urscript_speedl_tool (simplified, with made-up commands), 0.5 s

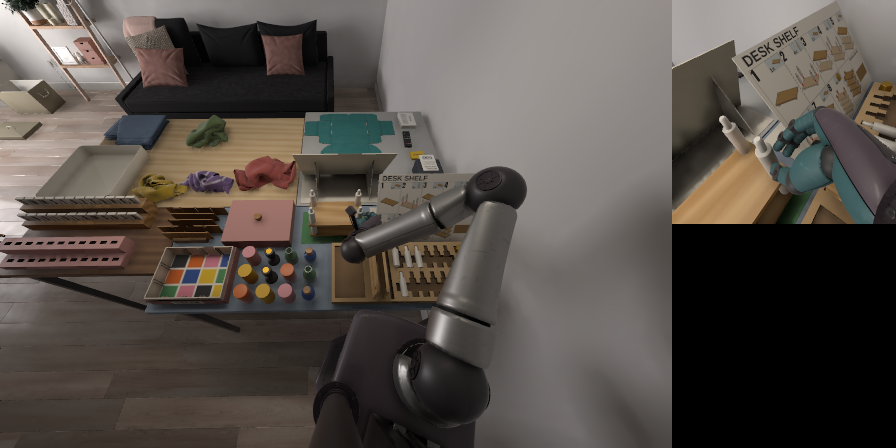R 99 701 470, -26 67 70, 94 0 35, 14, tips 15 32 124, 24 61 125, 6 62 125, -9 40 66, -21 39 60. Camera 868, 0 84 53, 100 0 0

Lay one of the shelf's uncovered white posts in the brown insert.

speedl(in_tool([0.000, 0.001, 0.000, 0.00, 0.00, 0.00]), a=5)
rq_move(78)
set_thumb([-0.001, -0.088, -0.001])
set_index([-0.010, 0.089, -0.002])
set_middle([-0.001, -0.037, -0.098])
set_ring([0.000, 0.000, 0.000])
set_little([0.000, 0.000, 0.000])
